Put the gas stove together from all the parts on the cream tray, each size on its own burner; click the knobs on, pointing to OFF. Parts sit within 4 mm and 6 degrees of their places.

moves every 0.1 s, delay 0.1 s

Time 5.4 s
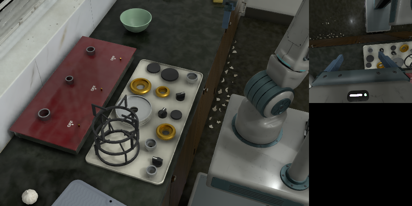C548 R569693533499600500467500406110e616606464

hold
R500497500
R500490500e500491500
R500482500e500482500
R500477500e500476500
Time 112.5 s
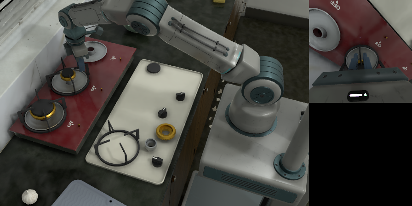C548 R433735512500600500543500410015e499640465

R516478485500500499504
R530484473501500499500
R544489464501501498517
R555498459501502497500
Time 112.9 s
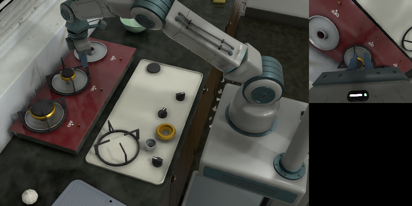C548 R441727505500600501543500410032e505626455

R559508459501502496514
R559517460502502496500e523474470
R559520460502502495509e519480471
R558521459502503495500e517484473
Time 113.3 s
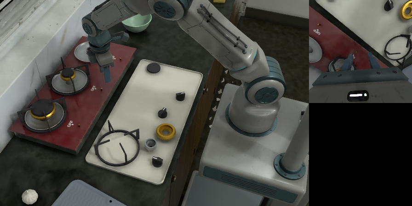C548 R464730488505600503541501409055e515614443

R556521458501503495500e516487475
R552521454501503495500e514490474
R548521449501502495500
R541521444502502496500
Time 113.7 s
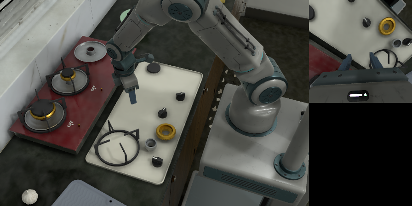C548 R486739470511599505537500407055e521610433

R534521441501502497500
R524519442501501497500
R516518449
R508517463
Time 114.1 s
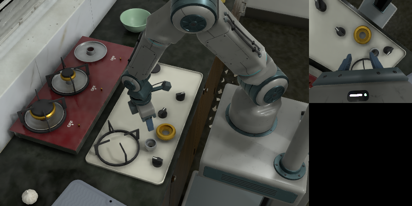C548 R499747448516599507535501406055e523611420

R504515478
R501510491
hold
hold
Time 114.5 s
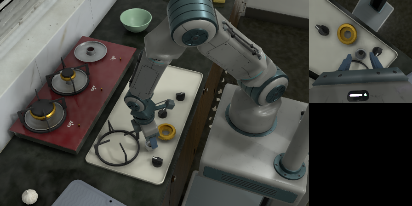C548 R501752439516598507535501406055e521613418

hold
R500507500
R500515500e487512499
R500519501e484514500
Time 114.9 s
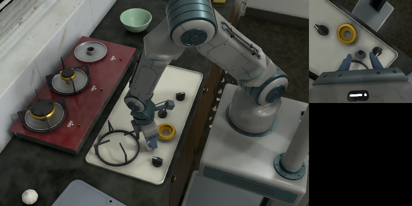C548 R501754439516598506535500406055e519615418

R499517501e486512502
R500511500e491509503
R500507500e495505501
hold
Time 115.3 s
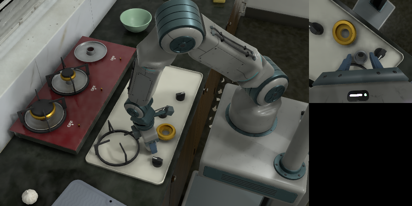C548 R501760440516598506535500406055e515619418

hold
hold
R500500500500500500460
R500500500500500500460
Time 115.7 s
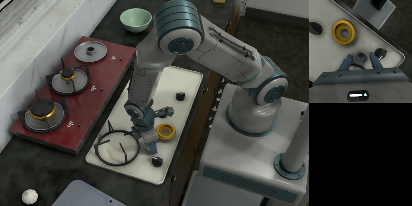C548 R501760440516598507535500406050e514619418

R500500500500500500460
R500500500500500500490
R500500500500500500490
R500500500500500500490
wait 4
R500488500
R500477501
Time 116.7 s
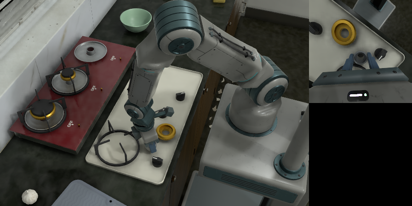C548 R501760440516598507535500406041e515618418

R501472508
R500476519
R496481538500497499500
R493485554500492499500
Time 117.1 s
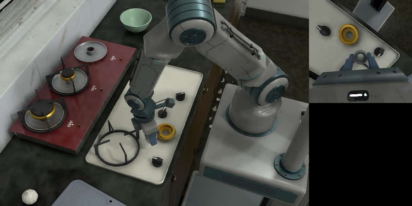C548 R500750444516599506536500407041e521612422

R487488565500488500500
R481488567500485500500e491501535
R475488567500482500500e490504533
R471488565501480500500
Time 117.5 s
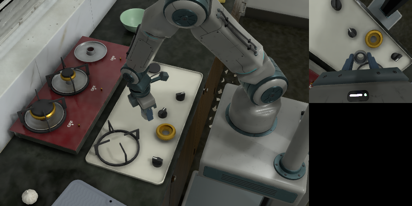C548 R495745470515598508551499414041e518612436

R465488563501479500500
R462488560501478500500
R458488558500478500500
R456488556500477501500
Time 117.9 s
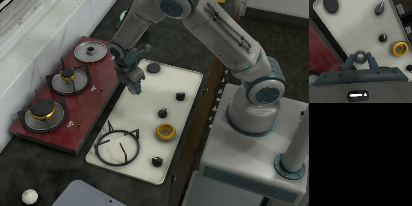C548 R480740495512598513575499433041e514616450

R455488556500478501500e488518533
R454489554500478501500
R453489553500479500500
R453489554501481500500
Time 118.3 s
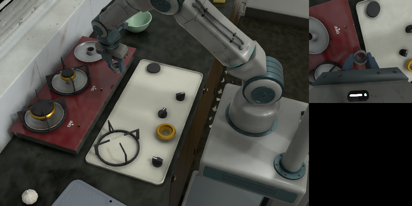C548 R462735517508599515591499459041e509624465

R454491555501483501500
R455495554500485501500
R461502551500490501500
R468509544500494501500
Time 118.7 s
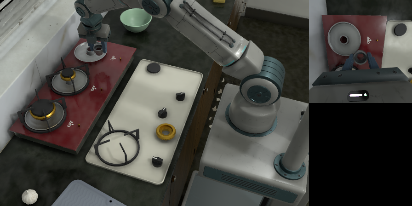C548 R444732539504599517598499482041e504642481

R479514530
R488514517
R495509507
hold
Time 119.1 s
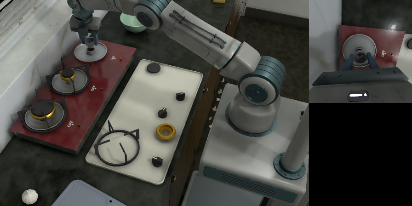C548 R436738550503599517599500485041e502656489

hold
hold
hold
R500501500
R500503501
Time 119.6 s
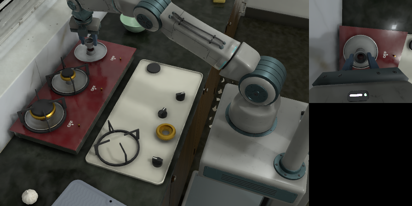C548 R436738550503599517599500485041e501656489

R500505501
R500505501
R500504500
R500504500
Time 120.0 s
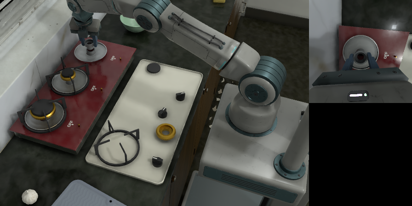C548 R436740551503599517599500485041e501657489

R500505500
R500505500
R500505500
R500505500
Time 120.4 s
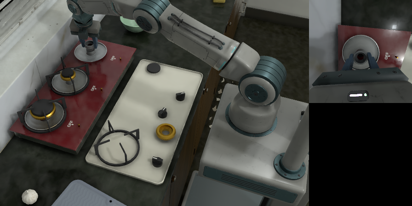C548 R436742551503599517599500485041e501658489

R500506500
R500505500
R500505500
R500505500
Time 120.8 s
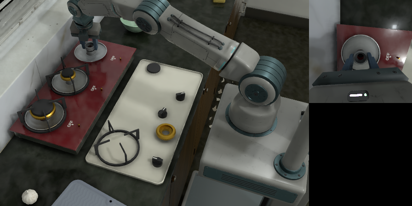C548 R436744551503599517599500485041e501659490

R500504500
R500502500
hold
hold
R500500500500500500512
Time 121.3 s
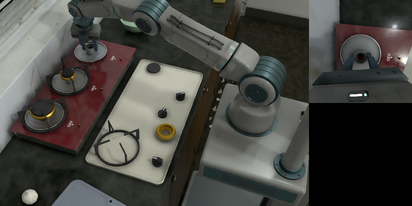C548 R436745551503599517599500485041e501660490

hold
hold
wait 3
R501490500
R502480498
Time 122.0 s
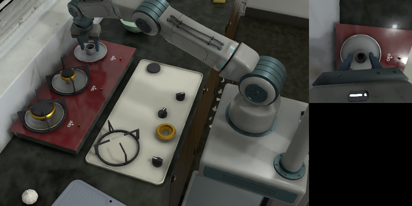C548 R436745551503599517599500485053e501659490

R509475489e502469485
R518480477500502500504e505456476
R530485463500508500500
R540492452500514500509
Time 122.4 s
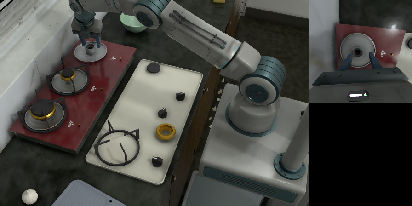C548 R441737545503599517598500483057e503643481

R545500446500519500500
R547507443500522499509
R547511443500525499500e508470458
R547512444500527499508e507476459
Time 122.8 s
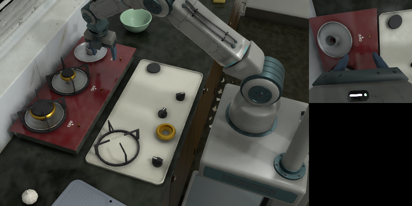C548 R459737523507598516590501457074e508626465

R546512444499528500500e508480461
R546513443499529500503e509483464
R547512444500529499500
R546512443500528499500
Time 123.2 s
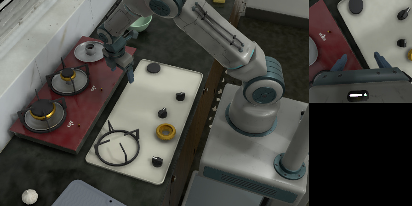C548 R477742501512599512567501426085e512618450

R546512443499527500500
R546512444499526500500
R546511444499523499500
R544512444500519499500e511492474
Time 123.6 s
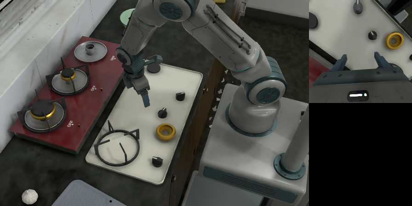C548 R496747478516599506535500406085e517613439

R540512449500513500500e509494478
R535513458499508500500e505497485
R524514471499504500500e499502495
R514515483e493506501
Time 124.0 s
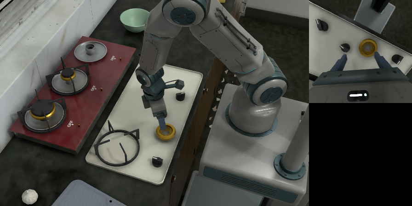C548 R512752459517599504519500402085e519611433

R505510492e494505503
R502504498
hold
hold
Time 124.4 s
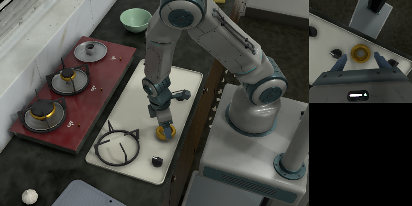C548 R514755456517599503518500402085e517613433

hold
hold
R500507500
R499514500
R499517500
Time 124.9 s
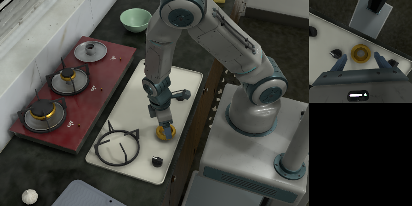C548 R514757456517599503518500402085e515615435

R500515500
R501511500
R500507500
hold
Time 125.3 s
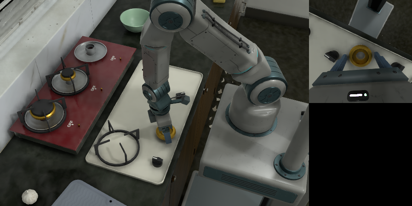C548 R514762456517598503518500402085e511618438

hold
hold
R500500500500500500460
R500500500500500500460
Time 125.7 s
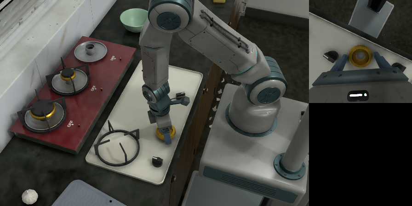C548 R514763456517598503518500402074e511618438

R500500500500500500460
R500500500500500500490
R500500500500500500490
R500500500500500500490
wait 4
R500489500
R499478501
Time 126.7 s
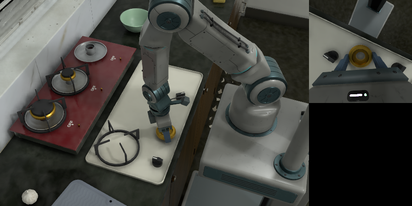C548 R514762456517598503518500402070e512618437

R496473505
R492476512
R480480526500496499500
R470483538500492499500
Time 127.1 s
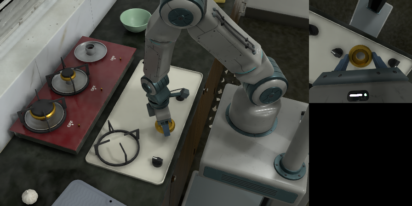C548 R511753459517599503518500402070e519612434

R462485547500487500500
R459486551501483500500e490507516
R458486553501479500500e489509518
R457486553501477500500e489510522
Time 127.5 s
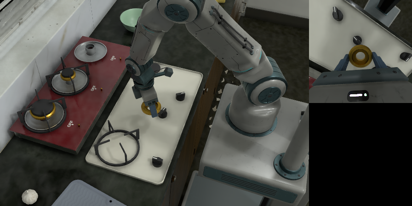C548 R496747478517598506538500407070e515614441

R457485553500475501500e491510526
R457485553500474501500
R457485553500474500500
R457486553501474500500
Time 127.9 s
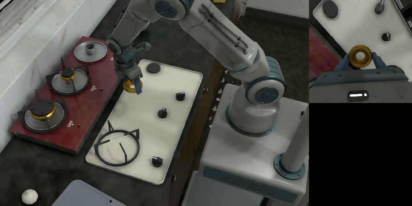C548 R479741499513598511567500426070e511618452

R457486552500474501500
R457485552500474501500
R457485552500476501500
R456486552501477500500e489527534
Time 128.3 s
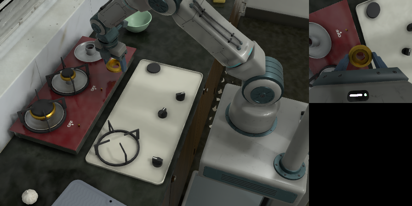C548 R461735520508599515589499455070e509626467

R457490552501480500500e487535535
R457496551500482501500e487543537
R462504546500488501500
R468509539500493501500
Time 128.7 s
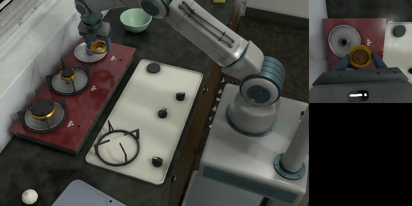C548 R444732541504599517598499481070e503642481

R478513525
R487514514
R494509505
hold
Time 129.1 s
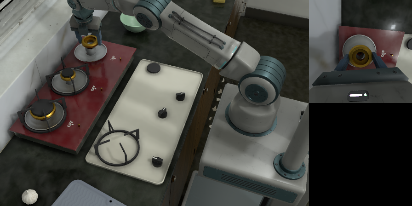C548 R436738550503599517599500484070e501656488

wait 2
R500499500
hold
R500502500
R500504500
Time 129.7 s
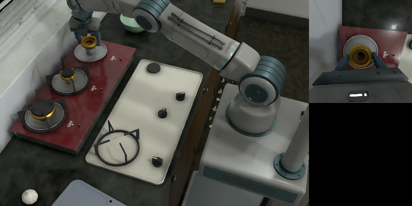C548 R436738550503599517599500484070e501656488

R500505500
R500504500
R500504500
R500504500
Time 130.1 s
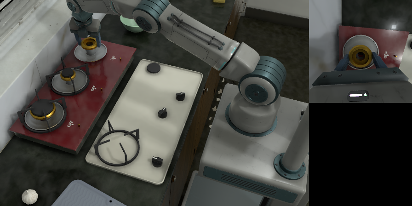C548 R436740550503599517599500484070e501657489

R500504500
R500504500
hold
hold
